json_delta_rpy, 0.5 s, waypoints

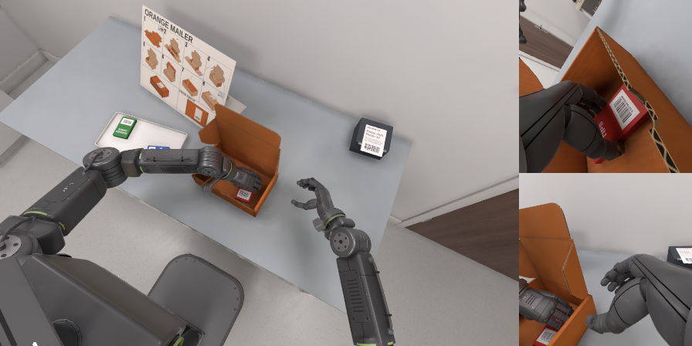R 525 -213 172, -3 77 -64, 99 12 9, 44, tips 13 11 104, 18 67 106, 3 68 105, -10 68 102, -24 70 92. L 519 -43 16, 21 1 -98, -13 99 -1, 51, tips 12 -11 105, 18 -74 106, 3 -74 105, -11 -76 102, -23 -78 90. Base. Camera 265 -208 851, 35 16 -92, 47 -88 2

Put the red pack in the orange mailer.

{"right": {"position": {"x": 0.3, "y": -0.2, "z": -0.2}, "rotation": {"roll": -0.1, "pitch": 0.1, "yaw": 0.0}, "thumb": {"thumb_x": 0.0, "thumb_y": 0.1, "thumb_z": 0.0}, "index": {"index_x": 0.0, "index_y": 0.1, "index_z": 0.0}, "middle": {"middle_x": -0.2, "middle_y": 0.1, "middle_z": 0.0}, "ring": {"ring_x": -0.4, "ring_y": -0.5, "ring_z": -0.2}, "little": {"little_x": 0.0, "little_y": 0.2, "little_z": 0.0}}, "left": {"position": {"x": -6.6, "y": 10.0, "z": 83.1}, "rotation": {"roll": -0.1, "pitch": 0.0, "yaw": 0.0}, "grip": 0.69, "thumb": {"thumb_x": 0.7, "thumb_y": 5.6, "thumb_z": -0.4}, "index": {"index_x": 0.0, "index_y": 1.1, "index_z": -0.3}, "middle": {"middle_x": 0.0, "middle_y": 1.2, "middle_z": 0.2}, "ring": {"ring_x": 0.0, "ring_y": 6.1, "ring_z": 0.5}, "little": {"little_x": 0.0, "little_y": 7.6, "little_z": 1.5}}, "base": {"forward": -0.1, "left": 0.0, "turn_left": 0.0}}
